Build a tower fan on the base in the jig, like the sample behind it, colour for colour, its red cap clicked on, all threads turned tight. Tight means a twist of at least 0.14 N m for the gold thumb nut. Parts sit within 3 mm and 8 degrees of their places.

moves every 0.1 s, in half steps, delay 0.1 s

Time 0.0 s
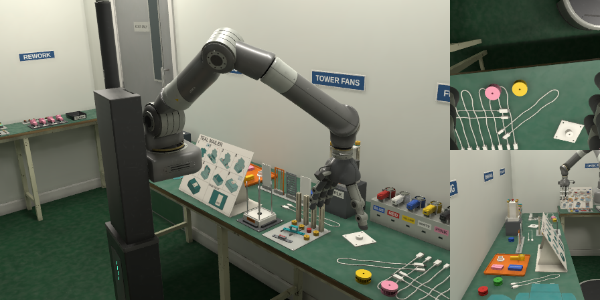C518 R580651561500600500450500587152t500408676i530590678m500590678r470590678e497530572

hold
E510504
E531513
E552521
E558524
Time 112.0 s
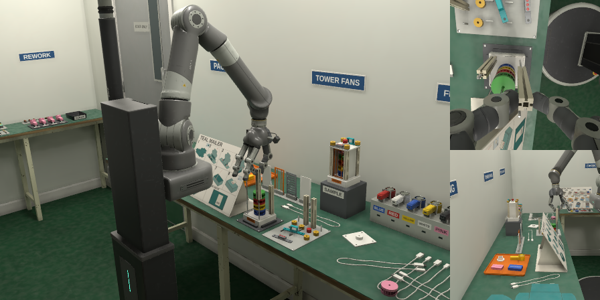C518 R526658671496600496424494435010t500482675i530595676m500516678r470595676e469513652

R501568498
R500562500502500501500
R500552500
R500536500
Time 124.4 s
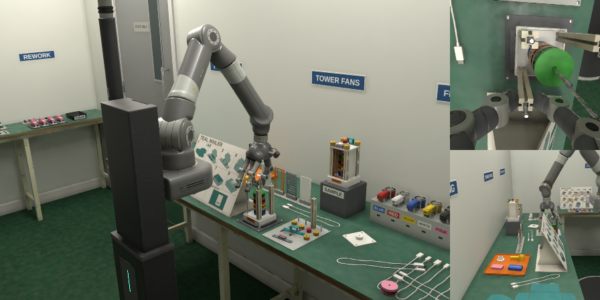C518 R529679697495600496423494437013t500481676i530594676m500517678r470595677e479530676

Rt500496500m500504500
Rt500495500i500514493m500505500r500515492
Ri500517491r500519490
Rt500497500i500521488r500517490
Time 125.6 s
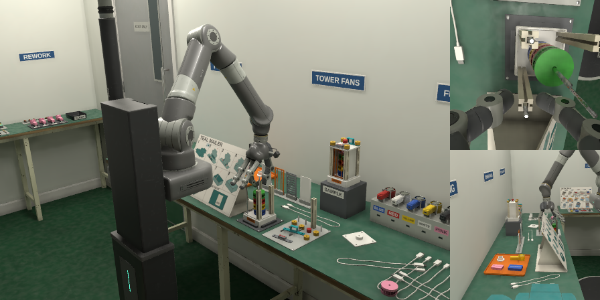C518 R529679697495600496423494437026t500475676i530624657m500523678r470621660e479530676

R500496500t500498500m500502500r500503497
R500478500r500503497
R501458498r500503497
R506438494r500505496
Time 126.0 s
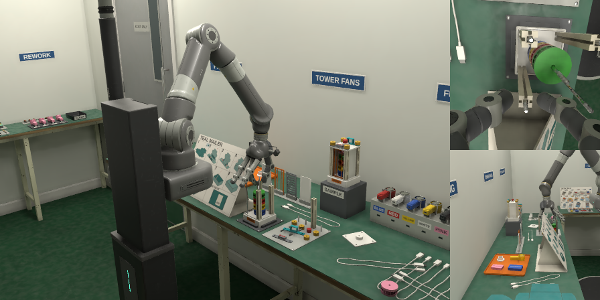C518 R529675697495600496422494437028t500473676i530624657m500525678r470621660e478529675

R519432488
R549452468r500503497
R577482448500500500500e541500478
R592506441e559514489
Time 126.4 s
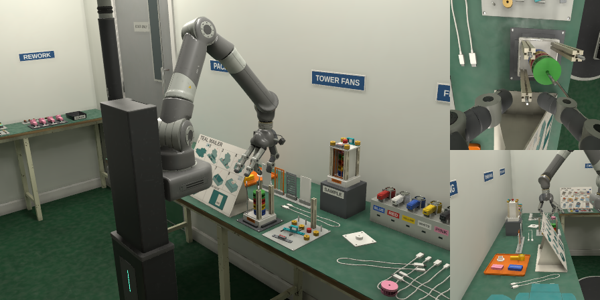C518 R536664691496600496423494437029t500473676i530624657m500525678r470625657e475523668

R592518441e565524497
R587526443e566528499
R585530443501500498500
R588530441
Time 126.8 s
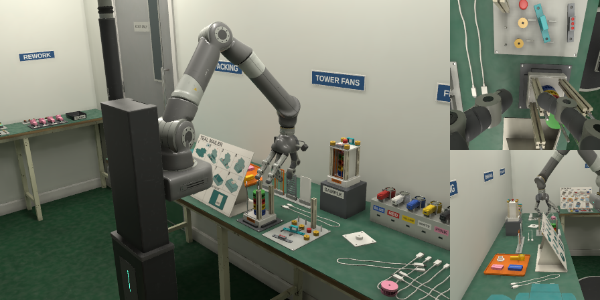C518 R556668679495600497423494437029t500473676i530624657m500525678r470625656e490528667

R585530443
R580530447
R571528455
R550520466
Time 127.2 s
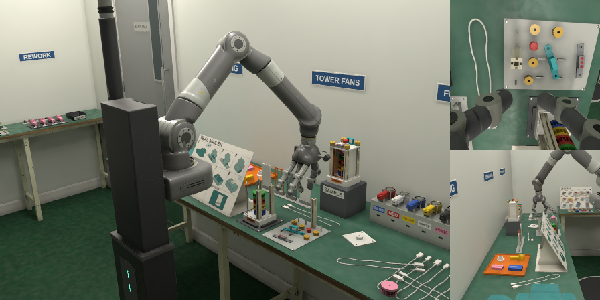C518 R574675666495600497423494437029t500473676i530624657m500525678r470625656e505536665

R528514480
R511506493
R503502499
hold
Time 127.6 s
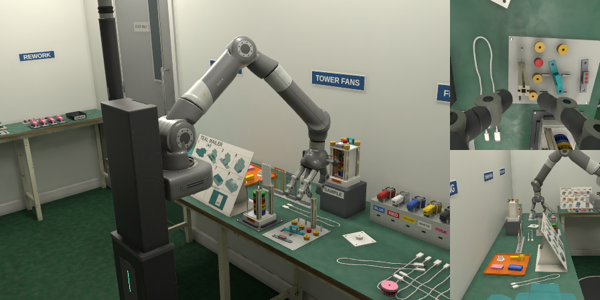C518 R580678662496600497423495437029t500473676i530624657m500525678r470625656e511541664

hold
R497510501
R497522501
R500530500
R500532500
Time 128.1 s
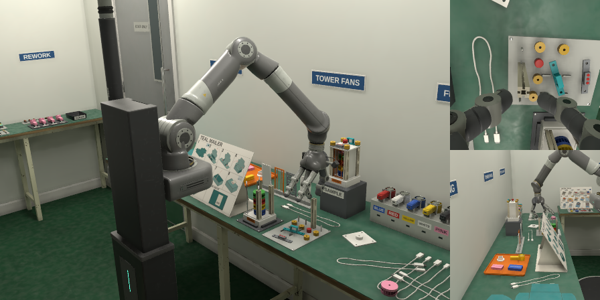C518 R580680662496600497422495437029t500473676i530624657m500525678r470625656e512542664

R500528500
R500518500
R500508500
hold
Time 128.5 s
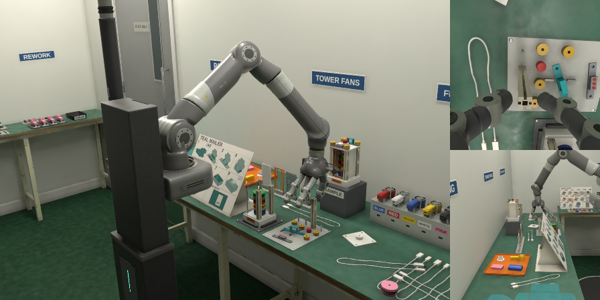C518 R580686663496600497423495437029t500473676i530624657m500525678r470625656e514546665

hold
hold
Rt500505500m500495500
hold
Rt500505500m500495500
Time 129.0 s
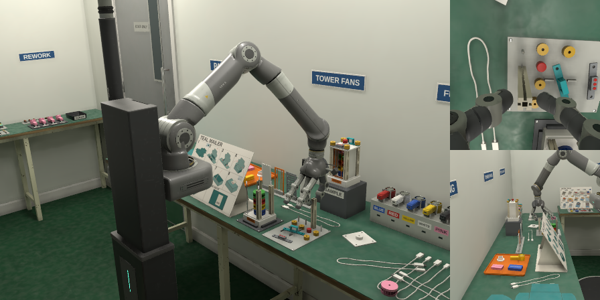C518 R580686663496600497422495437025t500475676i530624657m500523678r470625656e514546665

Rt500505500m500495500
Rt500505500m500495500
Rt500505500m500495500
Rt500505500m500495500
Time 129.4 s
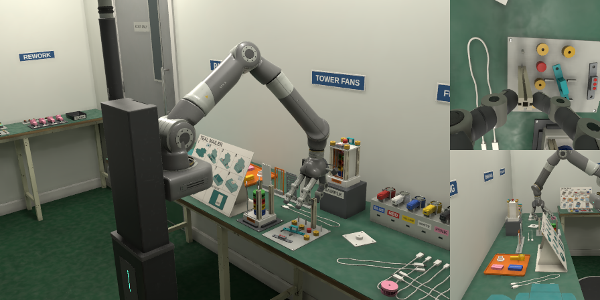C518 R580686663496600497422495437014t500480676i530624657m500518678r470625656e514546665

Rt500502499m500496498r500499501
Rt500506497i500496504m500489495r500494505
Rt500510495i500493506m500483492r500493506
Ri500493506m500483493r500493506
Rt500511496i500492506m500483493r500492506
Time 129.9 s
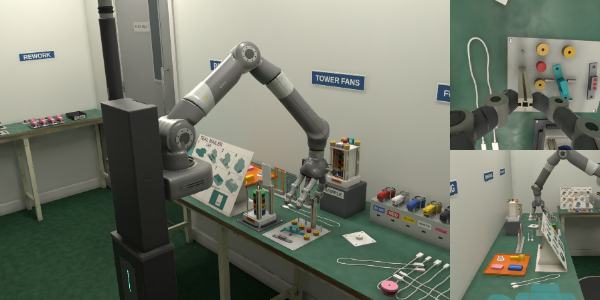C518 R580686663496600497422495437011t500481676i530623659m500516678r470622659e514546665

Ri500492506r500492506
Ri500492506r500492506
Ri500492505r500492505
R500490500i500492505r500492505
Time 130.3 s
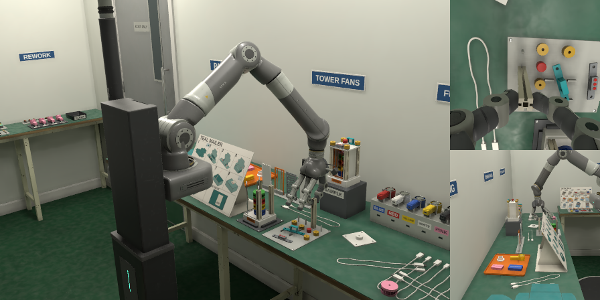C518 R580686663496600497422495437010t500482675i530612667m500516678r470612667e514546665

R500476500i500492505r500492505
R500460500i500492505r500492504
R501448498e479468487
R496436501e472460484
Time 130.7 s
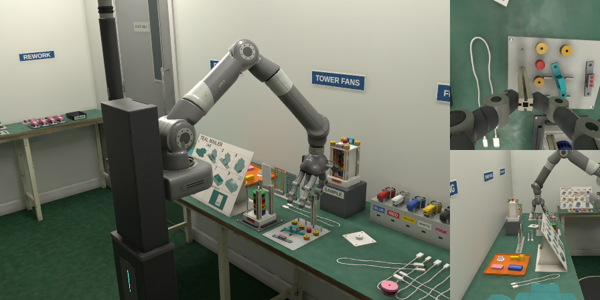C518 R580683663496600497422495437010t500482675i530604672m500516678r470603673e512543664

R488424504500500500500i500499500r500496502
R473418510
R457418515
R440424520i500498501r500498501
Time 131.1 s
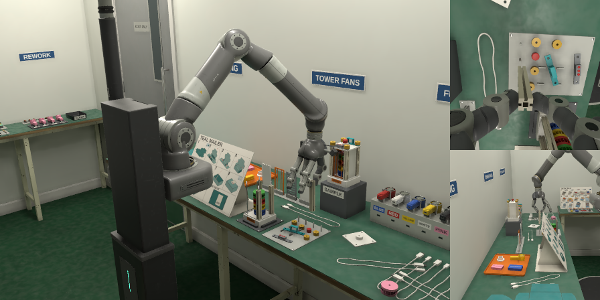C518 R577665664497600497422496437010t500482675i530599675m500516678r470596676e504533661

R428434526
R421444528
R416452530
R413456531
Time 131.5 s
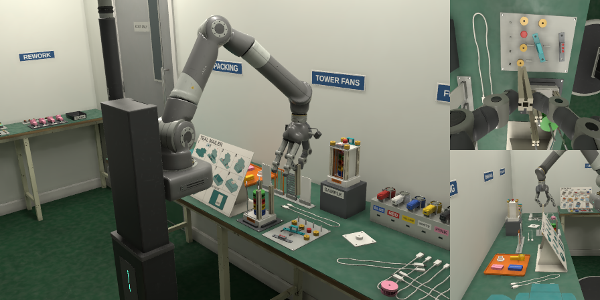C518 R562650669497600497422496437010t500482675i530597676m500516678r470595676e487521657

R411460531
R411462531
R411462531
R409466532
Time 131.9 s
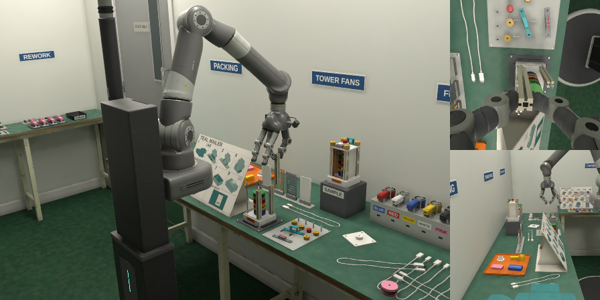C518 R543641676497600497422496437010t500482675i530597676m500516678r470595676e471512648

R408470534
R413482531
R421500528
R442514520
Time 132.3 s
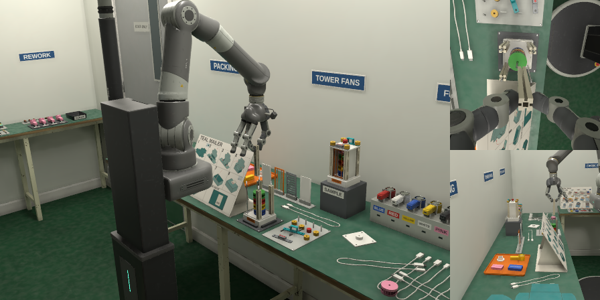C518 R523634682497600497422496437010t500482675i530597676m500516678r470595676e461507636

R471522511
R490518503
R500508500
hold
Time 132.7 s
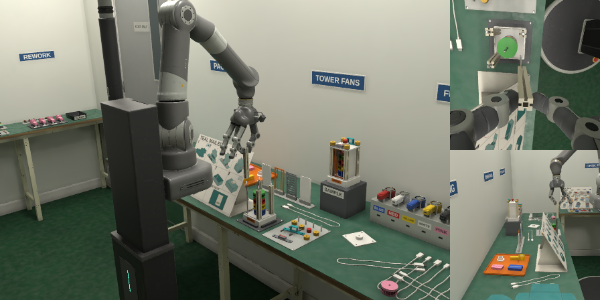C518 R514638685497600497422495437010t500482675i530597676m500516678r470595677e460507636

hold
hold
R500502500
R500506500
R498508499
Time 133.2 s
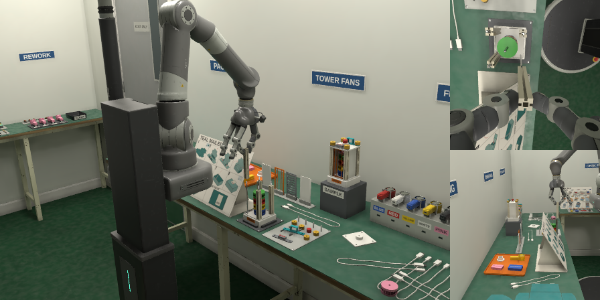C518 R514639685496600497422495437010t500482675i530597676m500516678r470595676e460507636

R498510499
R499510497
R501510498
R500510500
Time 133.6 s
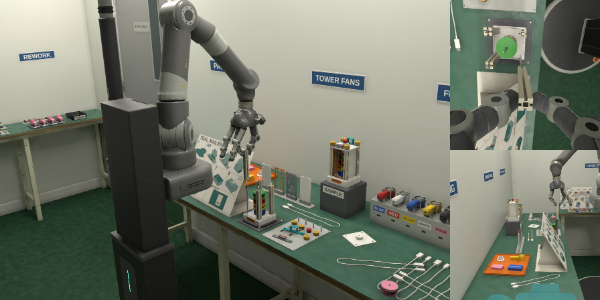C518 R514640685496600497422495437010t500482675i530597676m500516678r470595676e461507637

R500510500
R500510500
R500508500
R500506500
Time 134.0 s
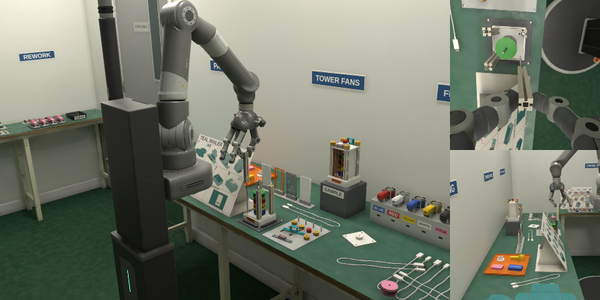C518 R514643685496600497422495437010t500482675i530597676m500516678r470595676e461508639

hold
hold
hold
R500512500
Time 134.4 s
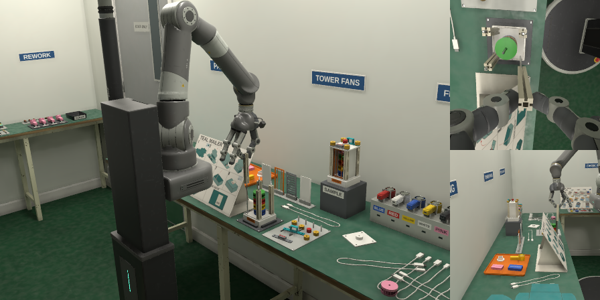C518 R514644685496600497422495437010t500482675i530597676m500516678r470595677e461508640

R502526501
R502546501
R502562501499500502500
R502570501
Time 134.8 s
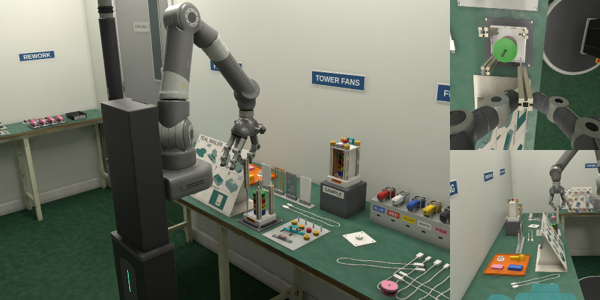C518 R514652685496600497422495437010t500482675i530597676m500516678r470595677e463510645

R500570500
R499570497
R499568497
R500562500
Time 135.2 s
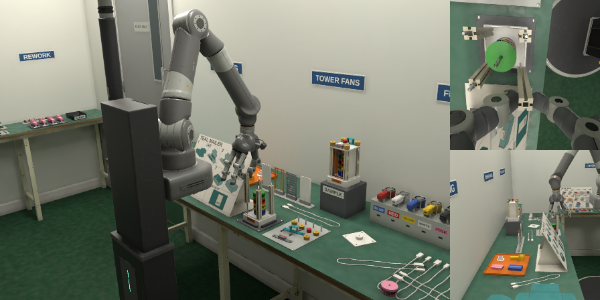C518 R514668685495600496422494437010t500482675i530597676m500516678r470595677e468516659

R500552500e533524528
R501536498
R501522498
hold
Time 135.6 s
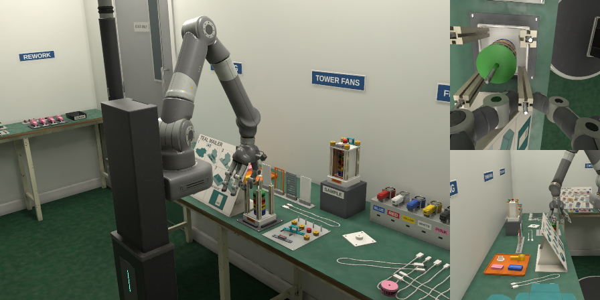C518 R514678685495600496422494437010t500482675i530597676m500516678r470595677e475522666

hold
hold
R500500500
Rt500508497i500499500m500487495
Rt500503499i500499500m500496499
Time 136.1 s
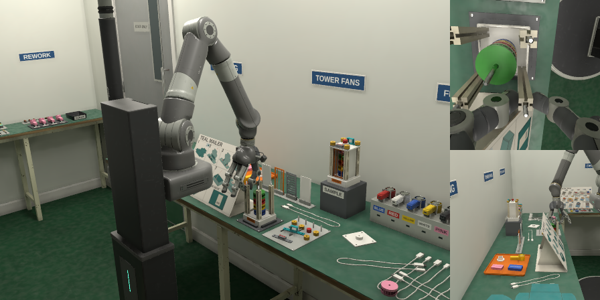C518 R514679685495600497422494437010t500482675i530597676m500516678r470595677e476522667

Rt500499500i500501500m500501500
Rt500498500i500501500m500502500
Rt500497500m500503500
Rt500496500m500504500
Rt500495500i500513492m500505500r500515492
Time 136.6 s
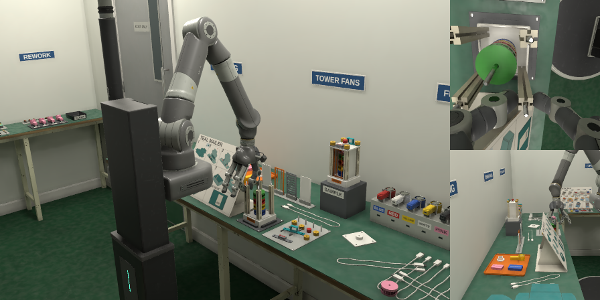C518 R514679685495600497422494437016t500479676i530597676m500519678r470595677e476522667

Ri500516491r500520488
Rt500497500i500516490r500521487
Ri500514490r500516489
Ri500510491r500511492
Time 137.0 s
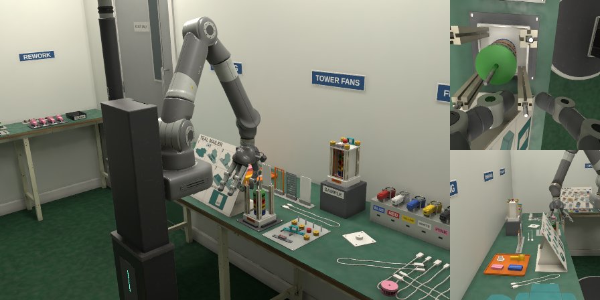C518 R514679685495600497422494437025t500475676i530613666m500523678r470616665e476522667

Ri500511491r500506495
Ri500508493r500503497
Ri500505496r500502498
Ri500504497
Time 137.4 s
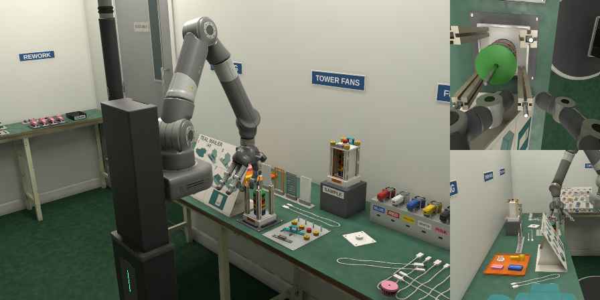C518 R514679685495600497422494437026t500474676i530622659m500523678r470622659e476522667

R500496500i500502498r500504496
R500480500
R500458500
R504436501i500503497
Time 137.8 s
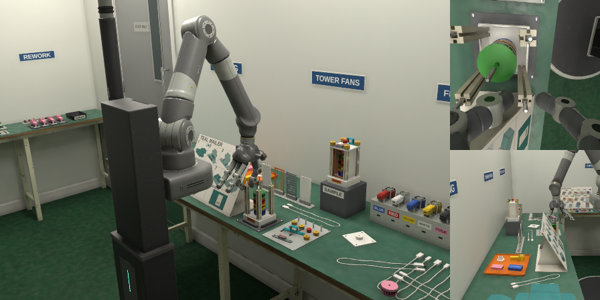C518 R514675685495600497422494437026t500474676i530623659m500523678r470622659e475521666

R511428510i500503497
R539446535
R569472558
R583498571497500501500i500504497
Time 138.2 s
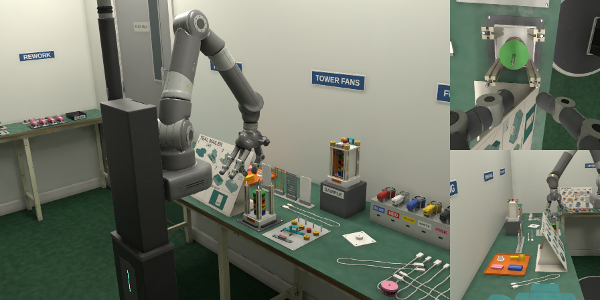C518 R518663689496600497422495437026t500474676i530622659m500523678r470622659e469516659

R583514573
R582522570499500502500i500502498
R582526568e556560553
R582530568e556562547
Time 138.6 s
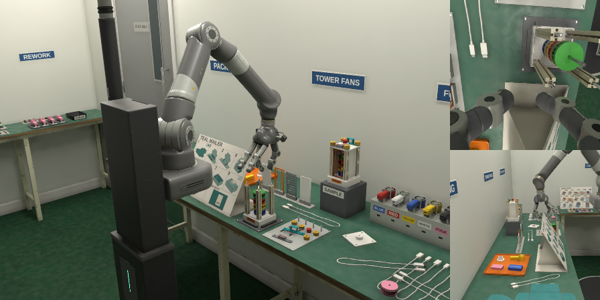C518 R539665706494600495423492437026t500474676i530625656m500523678r470622659e478527673

R582530568e553568544
R582528570501500498500e553574542
R580530570
R575530564
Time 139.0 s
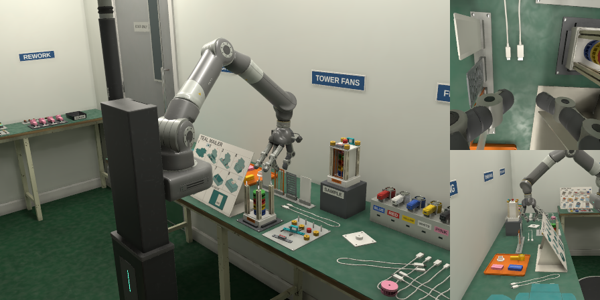C518 R556672722493600494423491437026t500474676i530625657m500523678r470622659e491543683

R568528555502500501500
R548520540
R528516524
R511506510
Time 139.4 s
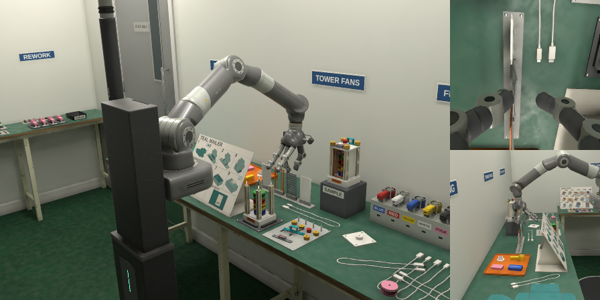C518 R568677731492600494422490438026t500474676i530625657m500523678r470622659e501560689

R503500503
hold
hold
R500510500t500505500m500495500r500503497
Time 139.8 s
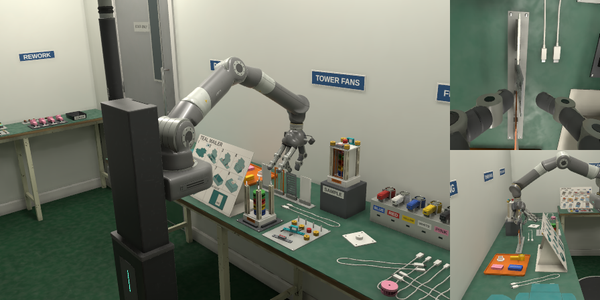C518 R570678733493600495422491437026t500474676i530625657m500523678r470622659e502561689

R499520502
R500526500
R500528500t500503499i500499501m500495498r500503498
R500524500t500501500i500499500m500499500r500503497
